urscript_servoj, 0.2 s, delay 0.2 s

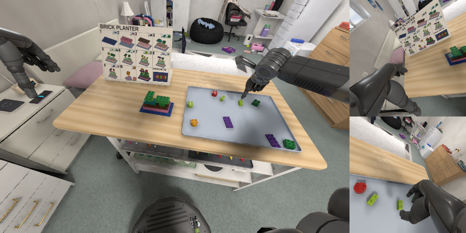R joints 130 68 -122 98 64 -76 82, 547 -467 81, 1 3 -100, 66 -75 -1, 25, tips 15 19 125, 15 75 125, 6 44 74, -10 40 66, -21 39 59. L joints 98 50 -43 109 71 -111 46, 496 259 263, 0 0 -100, -100 0 0, 96, tips 15 12 123, 21 -106 124, 4 -106 125, -13 -107 122, -28 -104 102. Torso joints 172. Base. Head -11 40. Camera 165 -18 447, 62 -15 -77, -20 -98 4
servoj([2.2738, 1.1890, -2.1270, 1.7167, 1.1224, -1.3312, 1.4332]) # right
rq_move(189) # right
set_thumb([0.015, 0.019, 0.125]) # right
set_index([0.015, 0.075, 0.125]) # right
set_middle([0.006, 0.044, 0.074]) # right
set_ring([-0.010, 0.040, 0.066]) # right
set_little([-0.021, 0.039, 0.059]) # right
servoj([1.7151, 0.8746, -0.7507, 1.9091, 1.2441, -1.9349, 0.8016]) # left
rq_move(0) # left
set_thumb([0.015, 0.012, 0.123]) # left
set_index([0.021, -0.106, 0.124]) # left
set_middle([0.004, -0.106, 0.125]) # left
set_ring([-0.013, -0.107, 0.122]) # left
set_little([-0.028, -0.104, 0.102]) # left
set_torso([0.172])
set_base([0.000, 0.000, 0.0000])
set_head([-0.2005, 0.7010])

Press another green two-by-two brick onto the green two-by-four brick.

servoj([2.2242, 1.2828, -2.1151, 1.5818, 1.0757, -1.2728, 1.3216]) # right
set_index([0.015, 0.074, 0.125]) # right
set_middle([0.006, 0.043, 0.074]) # right
set_little([-0.020, 0.039, 0.059]) # right
set_base([0.000, 0.000, -0.0002])
set_head([-0.1981, 0.7005])
